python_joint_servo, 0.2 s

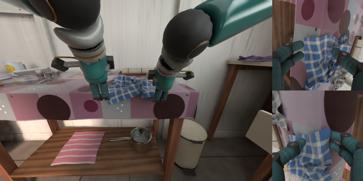R joints 115 52 -102 127 32 -82 -65, 535 -80 809, 74 1 -67, -67 -2 -74, 44, tips 0 -31 145, 12 30 147, -12 30 147. L joints 118 52 -98 136 -137 96 126, 486 109 842, 71 13 -70, 68 12 72, 51, tips 0 35 145, 12 -33 147, -12 -34 147. Torso joints 373. Base. Head 0 20. Camera 187 0 936, 94 0 -34, 0 -100 0
right.servo_j([2.014, 0.902, -1.773, 2.220, 0.552, -1.426, -1.143])
right.gripper.move(0.044)
right.move_thumb(0.000, -0.031, 0.145)
right.move_index(0.012, 0.030, 0.147)
right.move_middle(-0.012, 0.030, 0.147)
left.servo_j([2.064, 0.909, -1.704, 2.376, -2.398, 1.677, 2.193])
left.gripper.move(0.051)
left.move_thumb(0.000, 0.035, 0.145)
left.move_index(0.012, -0.033, 0.147)
left.move_middle(-0.012, -0.034, 0.147)
torso.move(0.373)
base.move(0.000, 0.000, 0.000)
head.move(-0.001, 0.352)

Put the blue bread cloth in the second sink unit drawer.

right.servo_j([2.015, 0.903, -1.772, 2.219, 0.554, -1.425, -1.145])
right.gripper.move(0.035)
right.move_thumb(0.000, -0.026, 0.145)
right.move_index(0.012, 0.025, 0.147)
right.move_middle(-0.012, 0.025, 0.147)
left.gripper.move(0.052)
left.move_index(0.012, -0.034, 0.147)
